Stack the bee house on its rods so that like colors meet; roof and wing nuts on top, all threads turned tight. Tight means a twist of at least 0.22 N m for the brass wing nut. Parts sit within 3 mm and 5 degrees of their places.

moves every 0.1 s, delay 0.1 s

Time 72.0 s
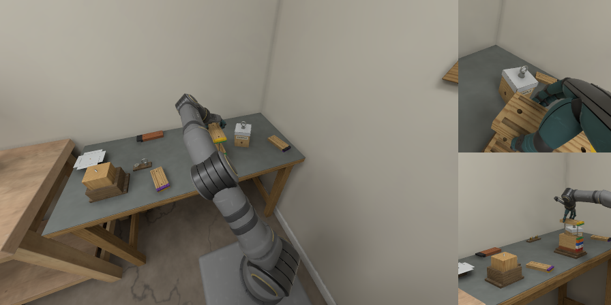C543 R479603406489593535595499531052t513508605i518572605m504573605e488565306

hold
hold
R501508500
R501518501
R501531501
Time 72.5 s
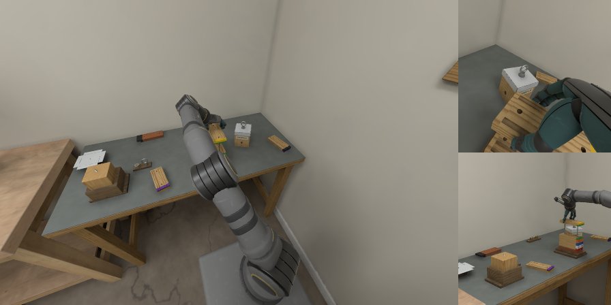C543 R479605406489593535595499532052t513508605i518572605m504573605e488565306

R501539500
R501539500499500500500
R501535500
R501527500
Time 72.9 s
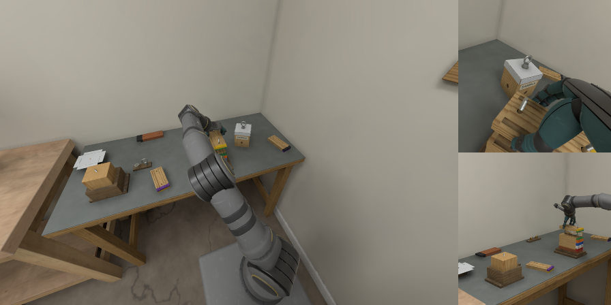C543 R479616406489593535595499532052t513508605i518572605m504573605e486567306

R501520500t502526495i499483498m500491499
Rt501509500i500494500m500497500
R501505500t500499500i500501500m500501500
Rt500499500i500501500m500501500
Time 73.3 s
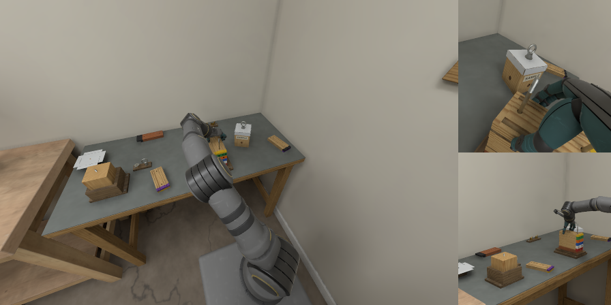C543 R479622406489593535595500531054t513506605i518573605m504573605e485568306

Rt500499500i500502500m500502500
Rt500499500i500502500m500503500
Rt500495499i500506500m500506500
Rt500489499i500510500m500510500
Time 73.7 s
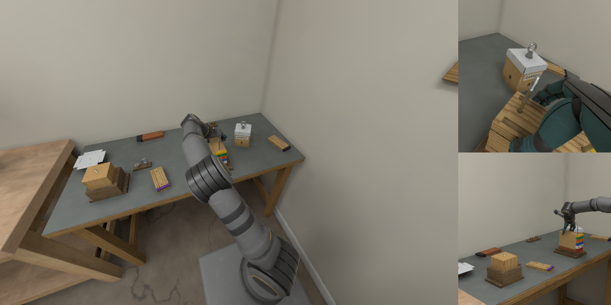C543 R479622406489593535595500531063t513503604i518578605m504578605e485568306

Rt500492500i500507500m500507500
Ri500502500m500503500
Ri500498500m500498500
Rt500501500m500498500
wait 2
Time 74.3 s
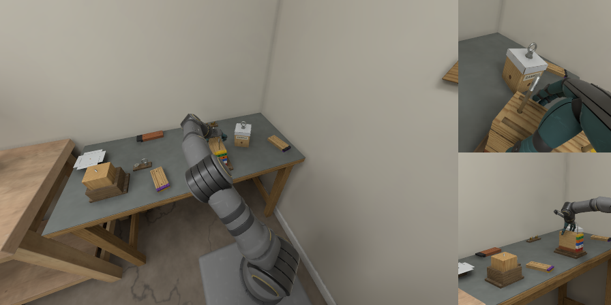C543 R479622406489593535595500531072t513497604i518581605m504582605e485568306

hold
R501489498
R501477494
R495461489501499501500
R487454483502498502500
R474461476504496502500
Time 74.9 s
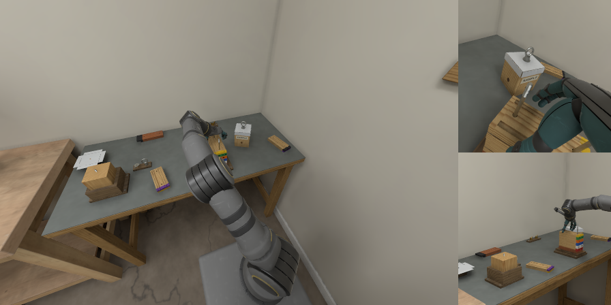C543 R478615404488593535595500532072t513497604i518581605m504582605e487565303

R463477469505495502500
R455499464505495502500
R451517462505495502500
R450528462504495502500
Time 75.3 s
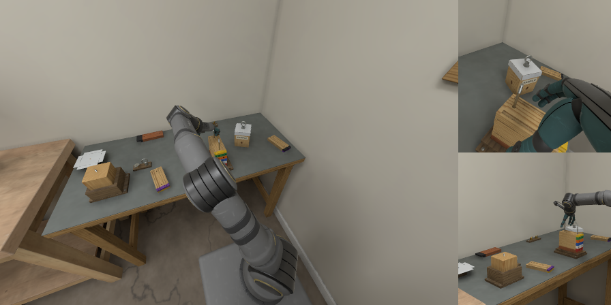C543 R467608395484591539593500536072t513497604i518581605m504582605e486561294

R450533461504495503500
R451534462504495503500
R451535461505495503500
R451535462505495502500
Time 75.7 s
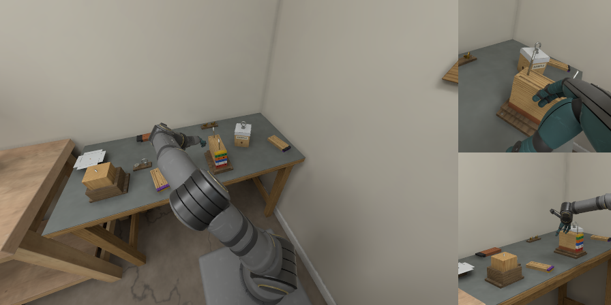C543 R449620382479588543591501542072t513497604i518581605m504582605e481562287

R451534462505495502500
R451534462504495502500
R451534462504495502500
R451534462504495503500
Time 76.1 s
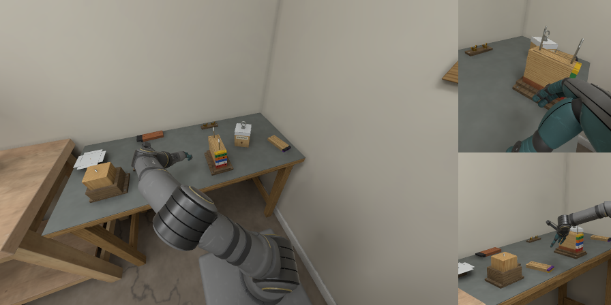C543 R435629372476585546589500546072t513497604i518581605m504582605e475567281

R453533463504495503500
R460528468504495502500
R468522475503496502500
R480514484
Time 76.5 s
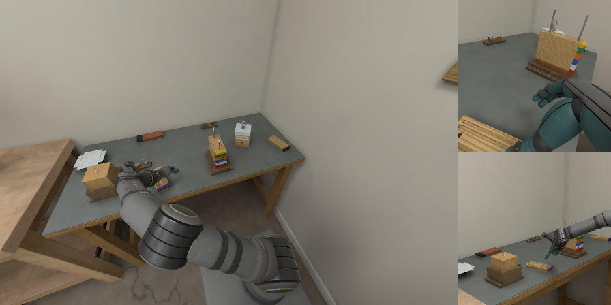C543 R420640360471582549586500551072t513497604i518581605m504582605e469574276

hold
hold
hold
hold
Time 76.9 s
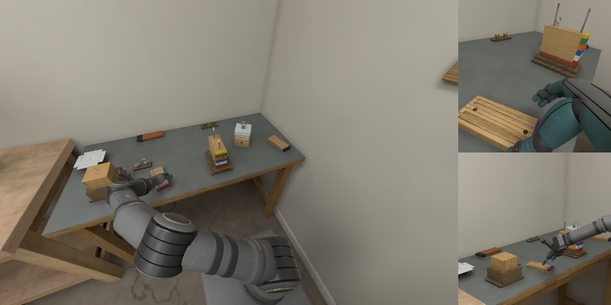C543 R417641358470582549585500552072t513497604i518581605m504582605e468576276

hold
hold
R501499502
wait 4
R498507505500499500500
R496514508500498500500
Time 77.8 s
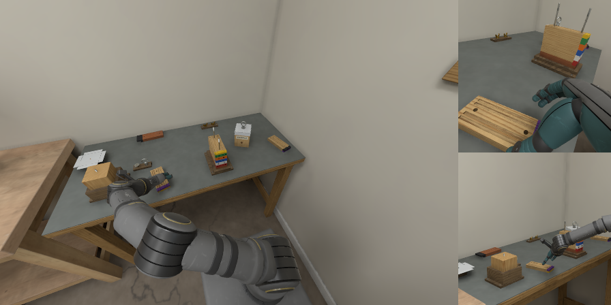C543 R417641358470582549585500552072t513497604i518581605m504582605e468576276

R495522510
R496524509
R498522505500499500500
R500517503
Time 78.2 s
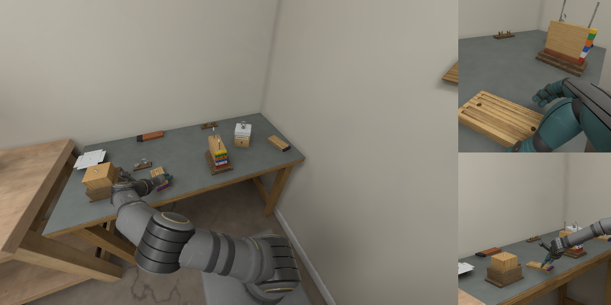C543 R415648361469582549585500553072t513497604i518581605m504582605e465580278

R500510501
R501505501
hold
Rt500503500i500498500m500497500
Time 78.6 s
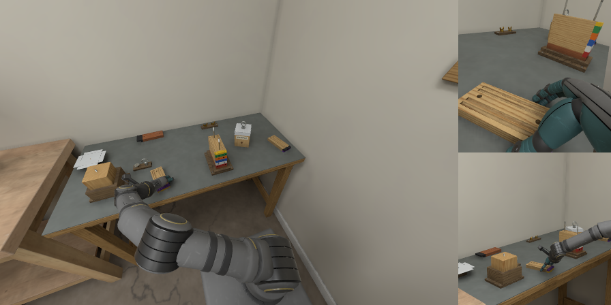C543 R415651361469582549584500554072t513497604i518581605m504582605e465582278

Rt500509500i500492500m500491500
Rt500513500i500488500m499488500
Rt500512500i500489500m499488500
Rt500503500i500499500m499499500
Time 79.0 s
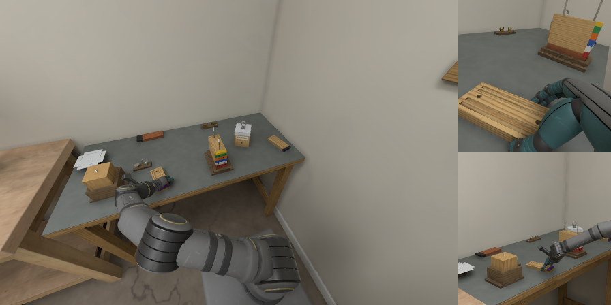C543 R415651361469582549584499554055t513506604i518573605m504574605e465582278

Rt501516499i500491500m500497500
Rt502530495i499482498m500493499
Rt503536492i499476497m500489499
Rm499488499
Rt503536490i500473495m499485498
hold
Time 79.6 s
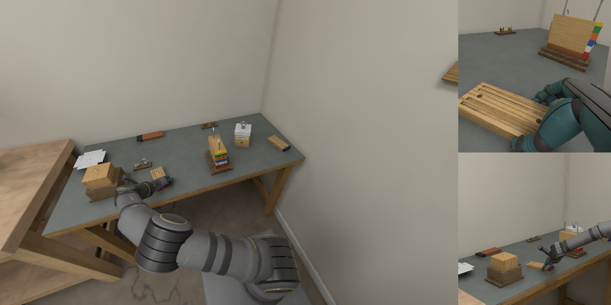C543 R415651361469582549584499554052t513509605i518573605m504574605e465582278

hold
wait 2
R502489500
R505477502
R517464508499502500500
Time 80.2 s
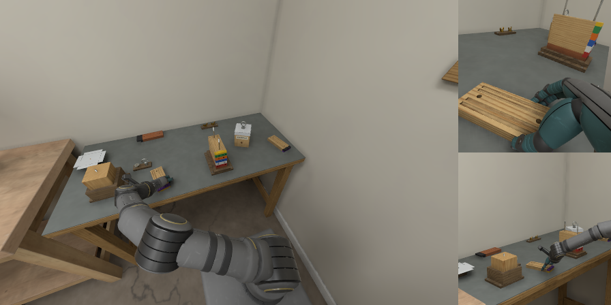C543 R415650361469582549584499554052t512508605i518572605m504573605e466580278

R531457515500503500500t503535491i499475496m500487498
R543453521500505500500
R550452524500505500500t503534492i499476496m500488498
R553451525500506500500t503533492
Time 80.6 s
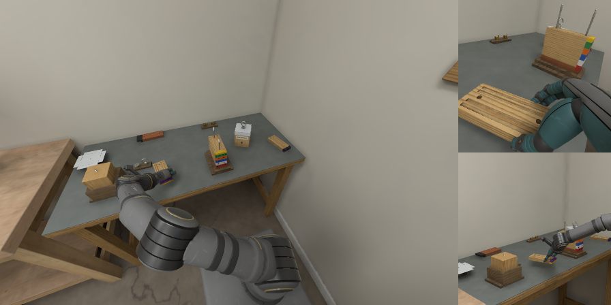C543 R424637365471582549586500551052t512508605i518572605m504573605e472570278

R555451525500506500500
R555451526500506500500
R555451526500506500500i499477496
R555451526500506500500
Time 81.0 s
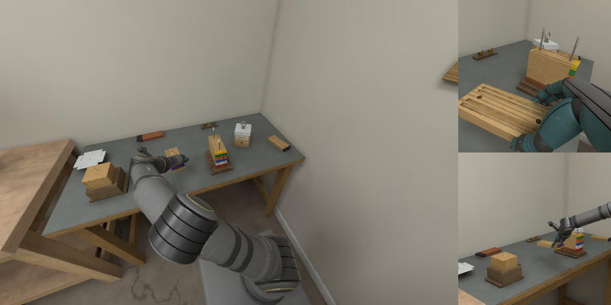C543 R441622373473582551589500546052t513508605i518572605m504573605e482560279

R555452526500506500500
R555452526500506500500
R556454527500506500500
R559457528500506500500
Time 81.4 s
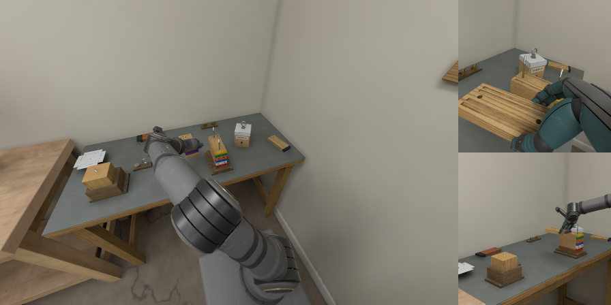C543 R460605382477582552592500540052t513508605i517572605m503573605e491554281

R561463529500506500500
R564470530500506500500
R563477529501505500500
R557485527501505500500
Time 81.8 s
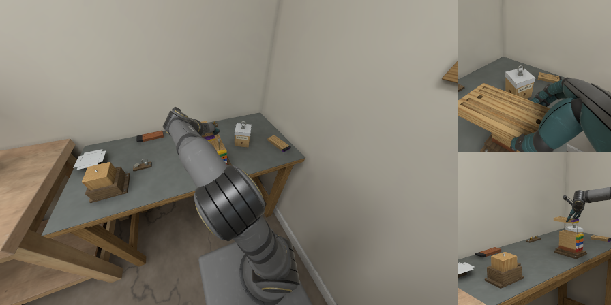C543 R477596390480582553594500535052t513508605i517572605m503573605e499551284

R546491522
R530496514500503500500
R516498508
hold
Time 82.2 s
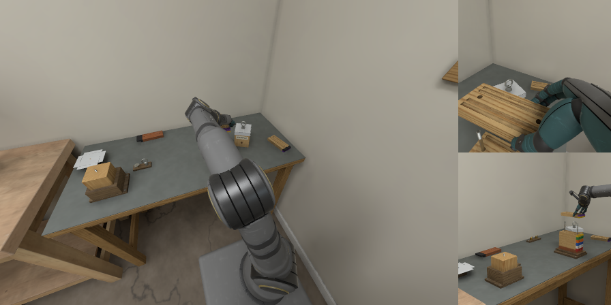C543 R490593396482582555595500531052t513508605i517572605m503573605e501550286

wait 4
R500500500
hold
R500501500
hold
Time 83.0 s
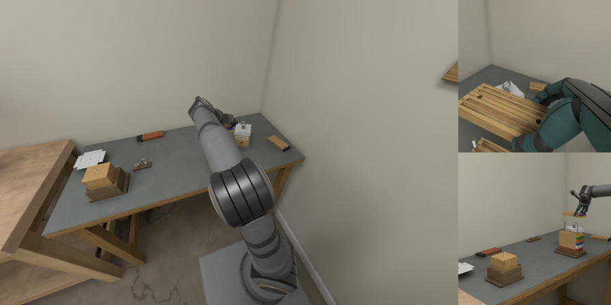C543 R491593396482582555595500530052t513508605i517572605m503573605e501550287

R500500500
hold
hold
R492502494501499500500
R484506487502498500500
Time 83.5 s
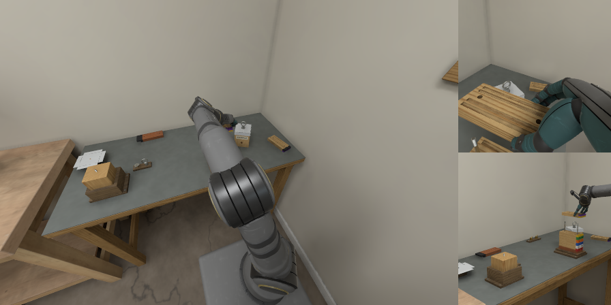C543 R490593395482582555595500531052t513508605i517572605m503573605e501550286

R480510484t502532492m501488498
R482514485502498500500
R488517491
R494519495
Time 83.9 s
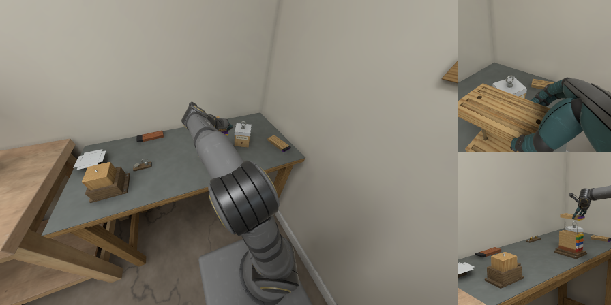C543 R485597391481581556595499533052t512508604i517572605m504573605e501550284

R498516498
R500511500
R500507500
R500505501
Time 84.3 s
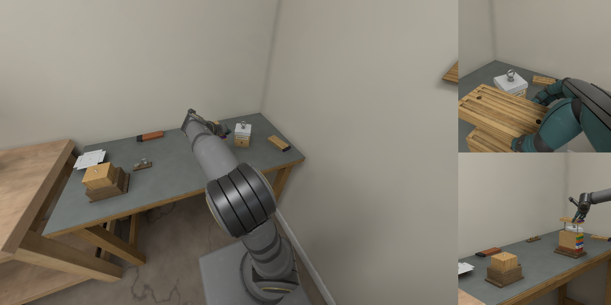C543 R484601391481580556594499533052t512508604i517572605m504573605e500550283

R501505501
R501505501
R501505500
R501504500
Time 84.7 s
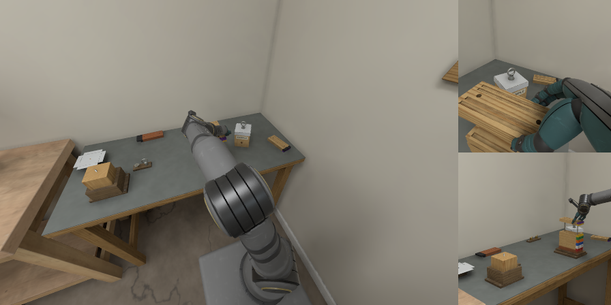C543 R484603391481580556594499533052t512508604i518572605m504572605e500550284

hold
hold
hold
R500500501500501500500
hold
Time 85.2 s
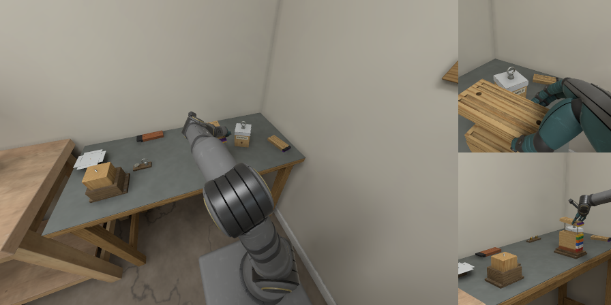C543 R484603391481580556595499533052t512508604i518572605m504572605e499550284

R500500501500502500500
hold
hold
R501500500
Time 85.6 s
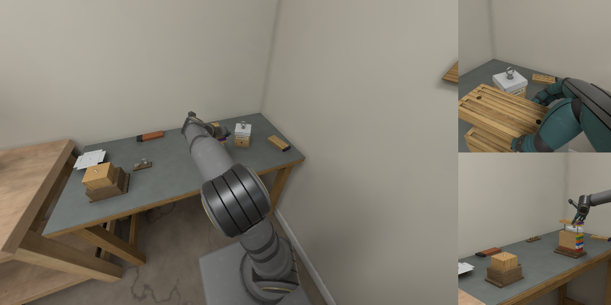C543 R484603391482580557595499531052t512508604i518572605m504572605e499551284

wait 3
R501510501
R501521501500500501500
R501532501
R501536500t504532493i499479497m499489499
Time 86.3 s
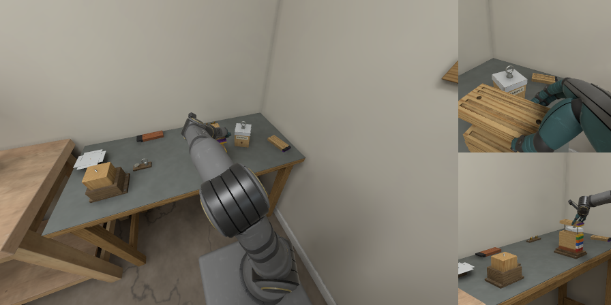C543 R484607391482580557595499531052t512508604i518572605m504572605e497552284

R501532500
R501525500t503525496i500484498m500492499
Rt500509500i500494500m501497500
R501507500t499500500i501500500m501501500
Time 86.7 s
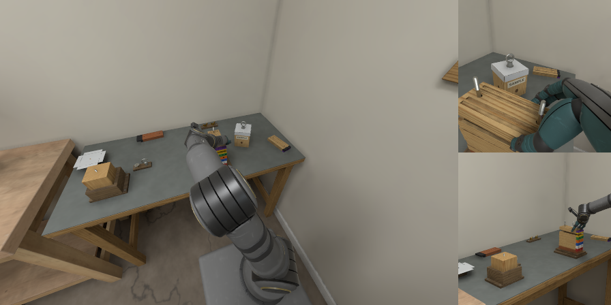C543 R484617391481580557595500531052t513507605i517572605m504572605e493554285

Rt499499500i500501500m500502500
Rt500499500i500502500m500502500
Rt500499500i500503500m500503500
Rt500495499i500506500m500505500
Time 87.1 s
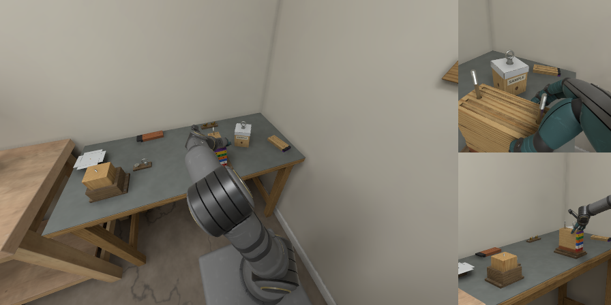C543 R484618391481580557595500531058t512504604i518574605m504575605e493554285

R501500501t500490499i500510500m500511500
Rt500492500i500507500m500508500
Rt500496500i500502500m499503500
Rm499498500
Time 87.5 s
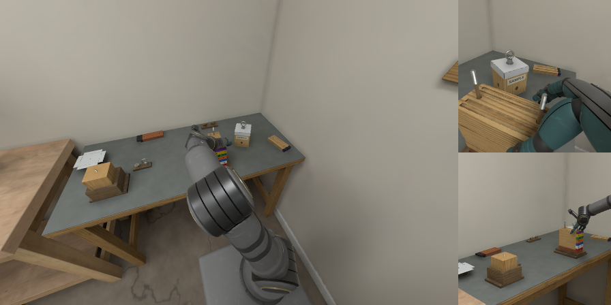C543 R484618391481580557595500531072t512497604i518582605m503582605e493554285

hold
Rt500501500
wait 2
R502489498
R503476496
R508458497500499500500
R514447500500498500500
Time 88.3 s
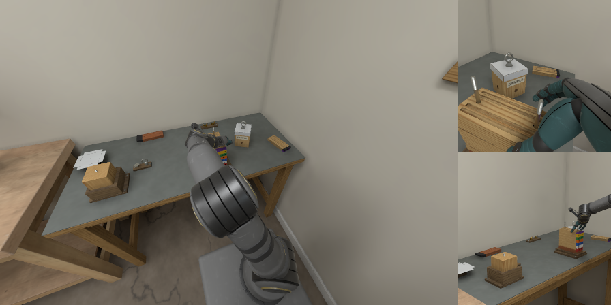C543 R485612390481580557595500531072t512497604i518582605m503582605e497552284

R529451508499497500500
R544464516499496500500
R556488522499495500500
R562508525500495500500
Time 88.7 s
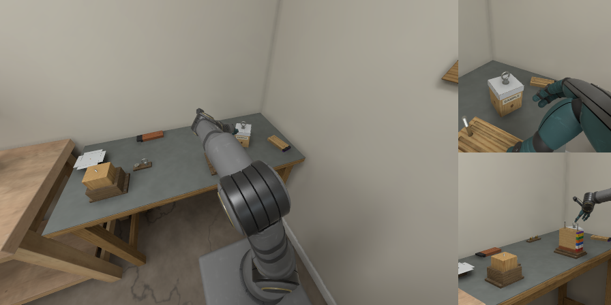C543 R496599393479581555594500535072t512497604i518582605m503582605e507548284

R563523526500495500500
R564530526500495500500
R564532525500495500500
R563532525500495500500
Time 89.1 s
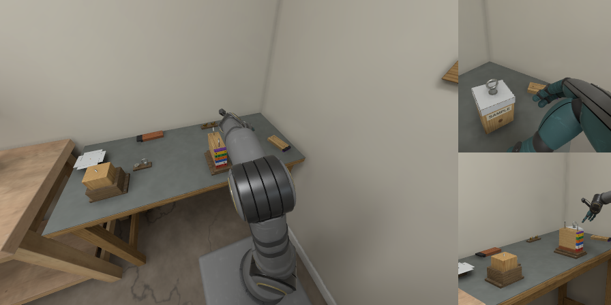C543 R517609402476581553591501541072t512497604i518582605m503582605e508549288

R563533525500495499500
R563533526500496499500
R564533526500496499500
R565533525500496500500
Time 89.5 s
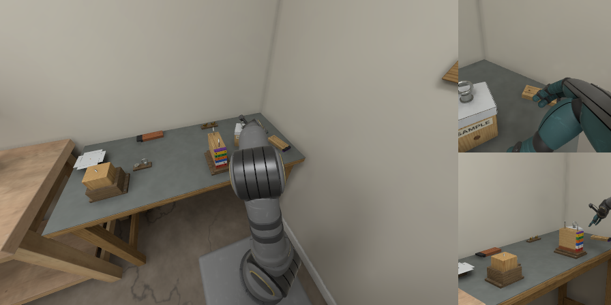C543 R534618409474581552589500545072t512497604i518582605m503582605e510552299

R565532525500495500500
R565533525500495500500
R564532525500495500500
R563533525500495500500
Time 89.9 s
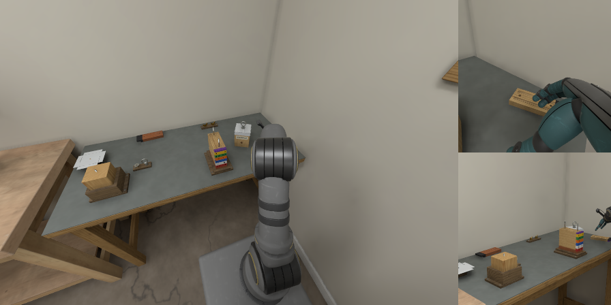C543 R556630417471582550587500550072t512497604i518582605m503582605e524557311

R562532525500496500500
R560531524500496500500
R552526521500496501500
R542521517
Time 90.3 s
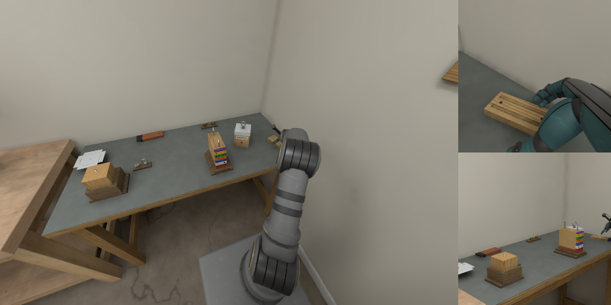C543 R572638424469582548584500554072t512497604i518582605m503582605e542567319

R527513511
R514507506501499500500
R505502502
hold
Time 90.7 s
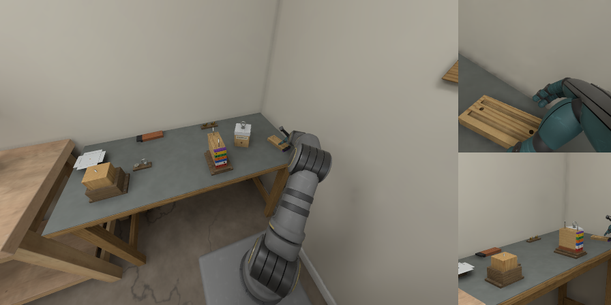C543 R579642426468582548583500555072t512497604i518582605m503582605e549572321

hold
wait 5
R499507502
R499515505
R499523506
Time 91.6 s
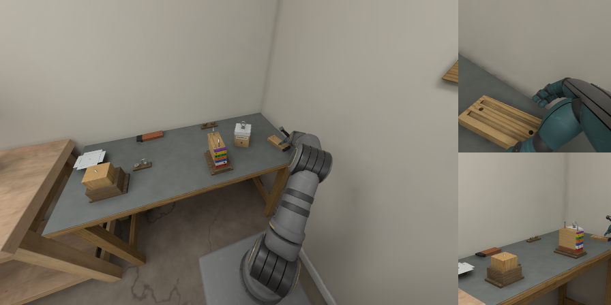C543 R579642427468582548583500555072t512497604i518582605m503582605e549573321

R499525505
R499522503
R499516501
R500509500
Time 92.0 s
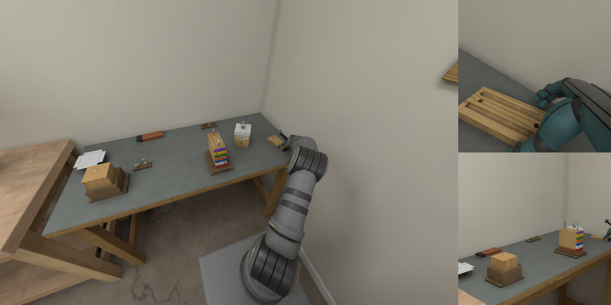C543 R579650428468582548583500555072t512497604i518582605m503582605e549577324

R500505500
hold
Rt500505500i500497500m500497500
Rt500510500i500492500m500492500
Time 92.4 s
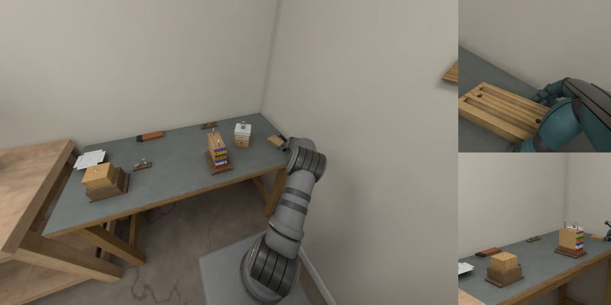C543 R579651428468582548583500555072t512497604i518582605m504581605e549578324

Rt500514500i500488500m500488500
Rt500512500i500489500m499488500
Rt500501500i500499500m499490500
Rt501514499i500493500m499498500
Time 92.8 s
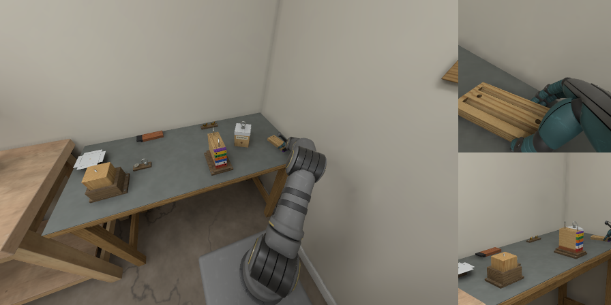C543 R579651428469582548583499555055t512506604i518573605m504573605e549578324

Rt502529495i500484498m499494499
Rt503540490i499476496m500490498
Rt503537490
Rt504538489i499474495m500486498
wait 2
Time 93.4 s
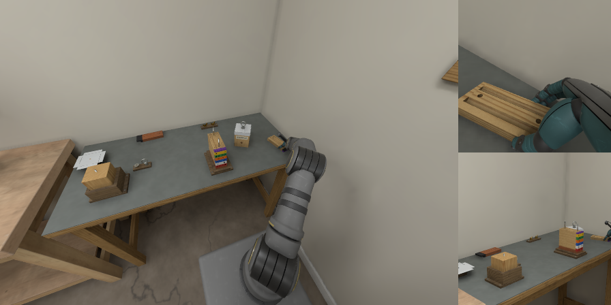C543 R579651428468582548583500555052t512509604i517573605m504573605e549578324

hold
Rt503537490i500474496
Rt503535490i500475496m500487498
R499495500t502534491i500476496m500488498
R497484499t502533492i500477497
R490470496500501500500t502532492i499478497
R477459492500502500500t503531493m499489499
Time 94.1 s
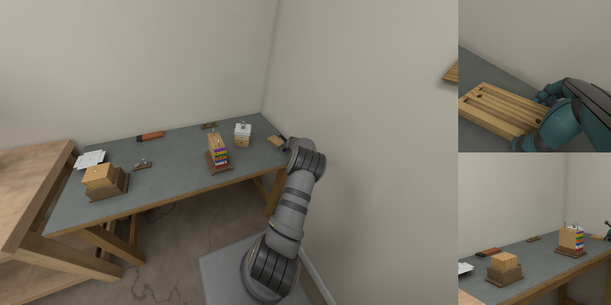C543 R579649428468582548583500555052t512509604i518573605m504573605e548575323

R464452487500503500500i499479497
R455449484500504500500
R450447482500505500500t503530493
R449447481500505500500
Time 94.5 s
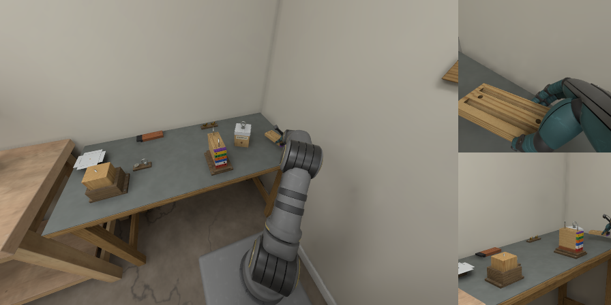C543 R568635424470582549585500553052t512509604i517573605m503573605e535563318

R448446480500505500500t503532492i500478497e456469468
R448446480500505501500e462474465
R447447480500504500500t503534492i500477497e468477464
R446449480500504500500e473481464
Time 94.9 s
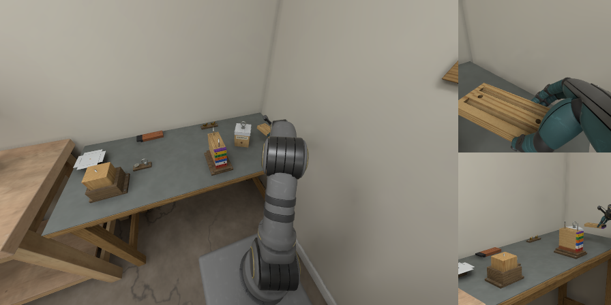C543 R552618418472581551588500548052t512509604i517573605m503573605e522554307

R444451480500504500500e479484465
R442455479500505500500e485487466
R439460478500505500500
R437465477500505500500
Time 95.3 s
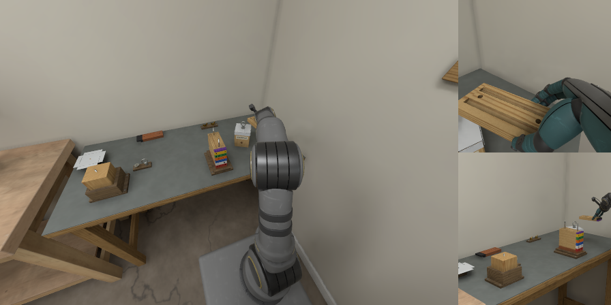C543 R535603412475581552590500544052t512509604i517573605m503573605e516550297

R434472476500505500500t502534491m501488498
R432478475500505500500
R430485475500505500500
R430490475500505500500
